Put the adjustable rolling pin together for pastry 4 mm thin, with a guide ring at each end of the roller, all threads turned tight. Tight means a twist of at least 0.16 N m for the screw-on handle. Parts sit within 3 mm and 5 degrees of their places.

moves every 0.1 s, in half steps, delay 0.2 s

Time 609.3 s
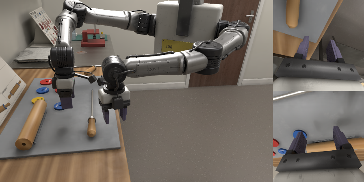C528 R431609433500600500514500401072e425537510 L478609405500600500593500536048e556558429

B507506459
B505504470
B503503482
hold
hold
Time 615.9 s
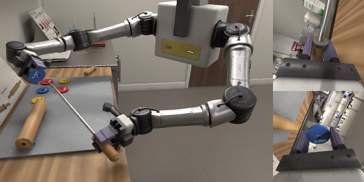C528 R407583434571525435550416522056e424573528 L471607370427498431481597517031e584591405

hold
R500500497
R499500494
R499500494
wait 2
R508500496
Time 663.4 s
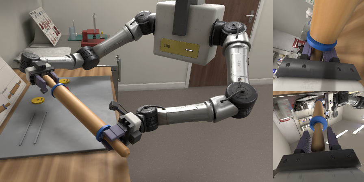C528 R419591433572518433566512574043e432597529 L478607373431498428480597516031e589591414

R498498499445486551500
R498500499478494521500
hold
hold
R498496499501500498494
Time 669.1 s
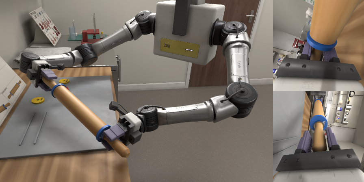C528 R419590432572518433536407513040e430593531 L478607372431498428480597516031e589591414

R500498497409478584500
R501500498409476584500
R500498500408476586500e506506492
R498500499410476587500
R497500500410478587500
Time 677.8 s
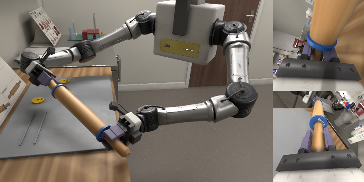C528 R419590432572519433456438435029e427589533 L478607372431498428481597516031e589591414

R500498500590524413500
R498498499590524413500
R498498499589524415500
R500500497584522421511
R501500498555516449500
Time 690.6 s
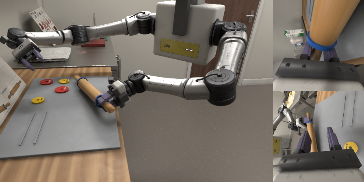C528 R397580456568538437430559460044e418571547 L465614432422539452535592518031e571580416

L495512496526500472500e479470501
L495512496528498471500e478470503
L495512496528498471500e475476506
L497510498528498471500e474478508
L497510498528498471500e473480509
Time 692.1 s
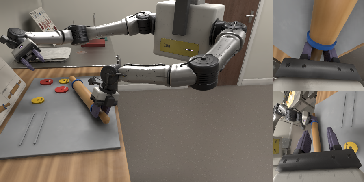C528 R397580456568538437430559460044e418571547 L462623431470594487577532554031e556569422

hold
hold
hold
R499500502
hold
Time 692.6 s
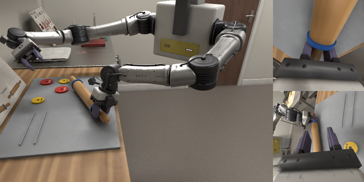C528 R397580456568538437430559460044e418571547 L462623431470594487577532555031e556569422

hold
R500500500
hold
L500502500495500496517
hold
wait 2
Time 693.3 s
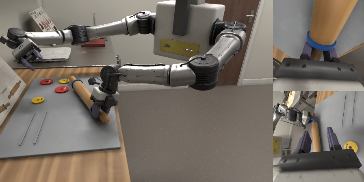C528 R397580456568538437430559460044e418571547 L462624431470594486577532554031e555569422

hold
L500500500
L500498500
L502494501
L504488501
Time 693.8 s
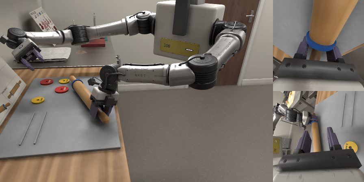C528 R396580456568538437430559460044e418571547 L462624431471595485578532554048e555569422

L508476503
L509464505
L511452506
L509442507
L507428508
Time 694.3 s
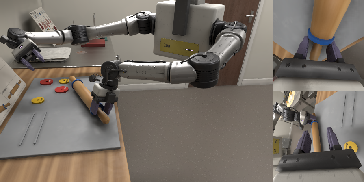C528 R397580456568538437430559460044e418571547 L463619432471595485578532554048e556566421

L499418507
L494418505e494448501
Re499496502 L491426505
L493446502
L496466502
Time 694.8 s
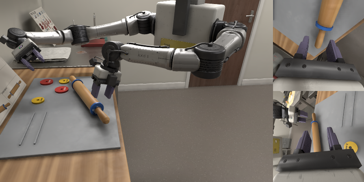C528 R397580456568538437430559460044e418571547 L464600433471595485578532554048e557556419

L499484502
hold
hold
hold
hold
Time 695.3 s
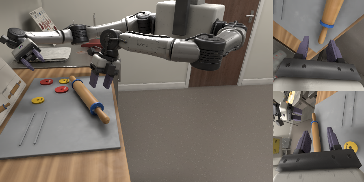C528 R397580456568538437430559460044e418571547 L463592434471595485578532554048e556551420

hold
hold
hold
hold
hold
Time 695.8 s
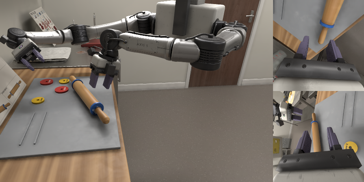C528 R397580456568538437430559460044e418571547 L463592434471595485578532554048e556551420

hold
hold
hold
hold
hold
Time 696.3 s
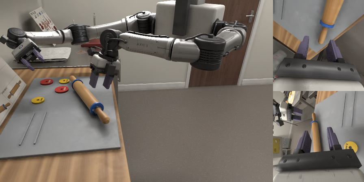C528 R396580456568538437430559460044e418571547 L463592434471595485578532554048e556551420

done
